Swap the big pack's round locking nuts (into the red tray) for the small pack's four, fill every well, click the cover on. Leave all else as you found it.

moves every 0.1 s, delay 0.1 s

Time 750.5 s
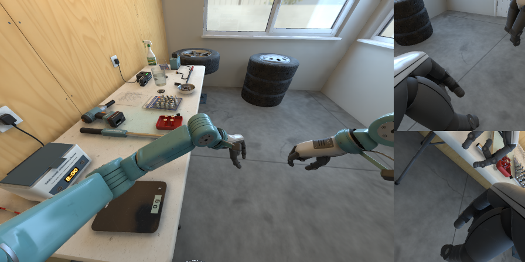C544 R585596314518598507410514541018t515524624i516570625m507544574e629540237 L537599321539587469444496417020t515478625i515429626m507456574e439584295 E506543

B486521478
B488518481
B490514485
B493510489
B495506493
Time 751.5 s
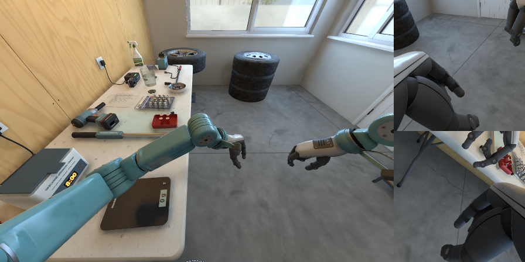C544 R585597314518598507410514541018t515524624i516570625m507544574e630540240 L537599321539587469444496417020t515478625i515429626m507456574e439584296 E506543

E504500
E523500
E555500
E587500
E609500
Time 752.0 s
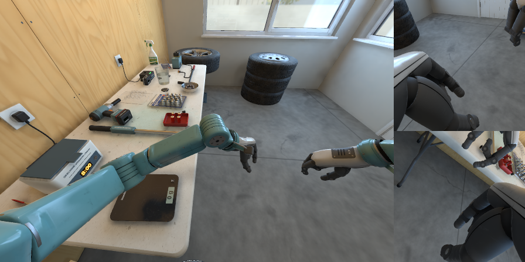C544 R599597295519598503420514558018t515524624i516570625m507544574e629540214 L553599312533587462429496430020t515478625i515429626m507456574e452584306 E517543

E612500
E597500
E565500
hold
hold
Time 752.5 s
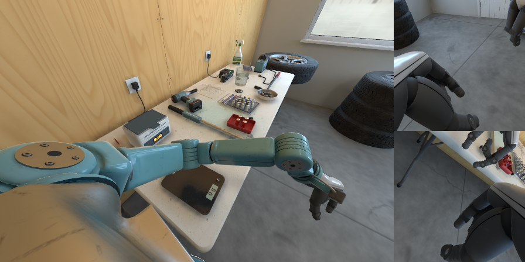C544 R617597242518598494454514588018t515524624i516570625m507544574e607540156 L583599277512587452405496470020t515478625i515429626m507456574e491584318 E544543

hold
hold
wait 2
L495499504500499500500
L489497509
L480494516499498500500
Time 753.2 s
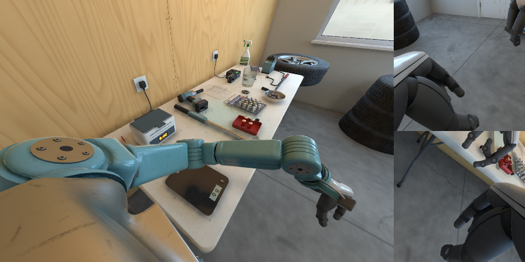C544 R617597241518598494456514589018t515524624i516570625m507544574e606540154 L583598277512587452405496471020t515478625i515429626m507456574e491584318 E545543

L473492522499496501500
L465490528499495501500
L460488532498495501500
L458487534498495501500
L457488534498494501500
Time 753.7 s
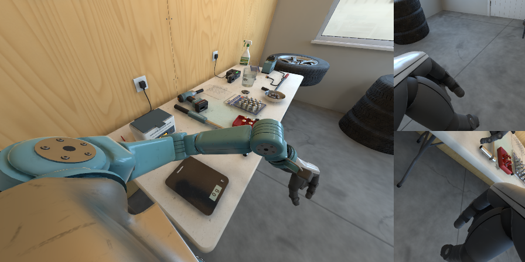C544 R617597240518598494456513589018t515524624i516570625m507544574e606540154 L565593291515586451407495463020t515478625i515429626m507456574e472585329 E545543

L457488534498494501500
L457487534498495501500
L457487535498495501500
L457487535498494501500e447481510
L457487534498494501500
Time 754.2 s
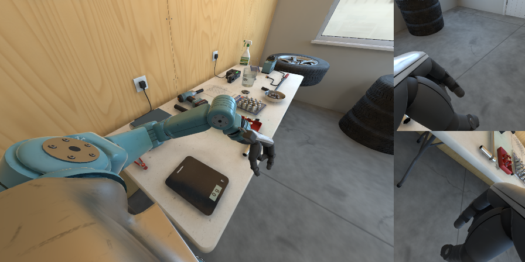C544 R617597241518598494456513589018t515524624i516570625m507544574e606540154 L542586310520584450412493453020t515478625i515429626m507456574e445578336 E545543

L457487534498495500500
L457488535498495500500
L457488535498494501500
L457488534498494501500
L458489533499494500500e451458486
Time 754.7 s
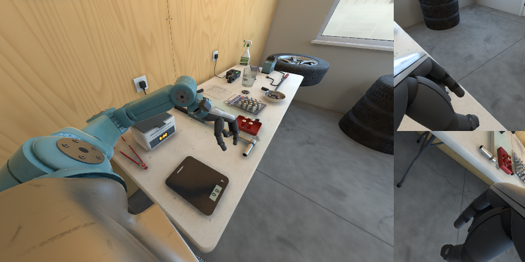C544 R617597241518598494456514589018t515524624i516570625m507544574e606540154 L521580326525583450417491445020t515478625i515429626m507456574e422567335 E545543

L463491529500495501500e463470485
L468494523500496502500e479500485
L468497522500497502500e488522484
L461501525501496502500
L454504527502495504500
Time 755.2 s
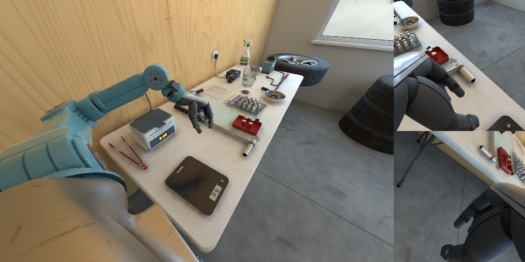C544 R617597240518598494456513589018t515524624i516570625m507544574e606540154 L502575341528583451422490438020t515478625i515429626m507456574e405559327 E545543

L451508527503495505500
L451511526504495506500
L452512526504495506500
L452511525504495507500
L451511525503495507500
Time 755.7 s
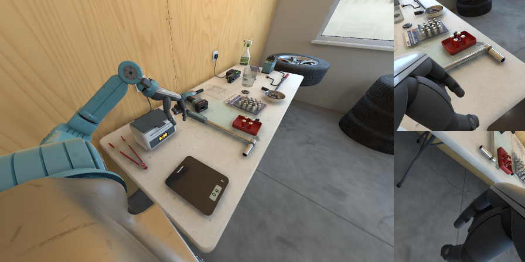C544 R617597241518598494456513589018t515524624i516570625m507544574e606540154 L474579357526588460430489430020t515478625i515429626m507456574e400572315 E545543

L451512526503495506500
L451512526503495506500
L451512526503495507500
L451512525503495507500
L451512525503495507500
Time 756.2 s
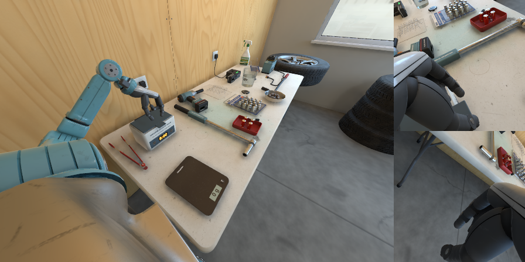C544 R617597241518598494456514589018t515524624i516570625m507544574e606540154 L450584370521592467437487424020t515478625i515429626m507456574e398573312 E545543

L451513525503495507500
L452513526503495507500
L452512526503495507500
L453512524502495507500
L458511521502495506500
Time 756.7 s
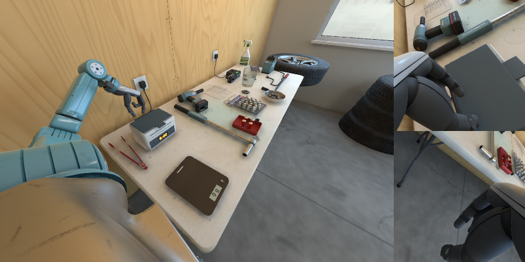C544 R617597240518598494456514589018t515524624i516570625m507544574e606540154 L422590385512596474446485417020t515478625i515429626m507456574e396568314 E545543

L465510518502496505500
L475508513501497504500
L484506508500498503500
hold
L498502501
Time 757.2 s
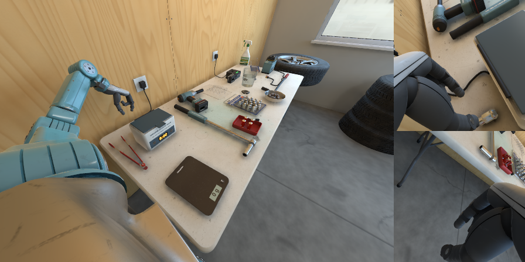C544 R617597240518598494456514589018t515524624i516570625m507544574e606540154 L408593392508597477451483414020t515478625i515429626m507456574e397564317 E545543

hold
hold
L501509500e498501496
L502519500
L502532500500501500500
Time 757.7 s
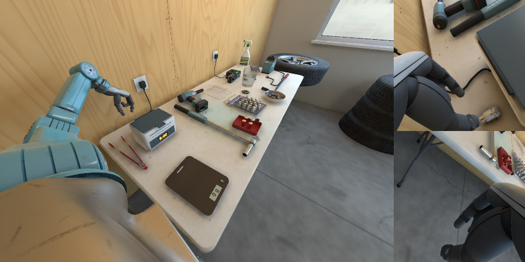C544 R617597241518598494456514589018t515524624i516570625m507544574e606540154 L407596393507597477452483414020t515478625i515429626m507456574e396564317 E545543

L504541500
L504545500500501500500
L504544500501502500500
L504538500
L503530500
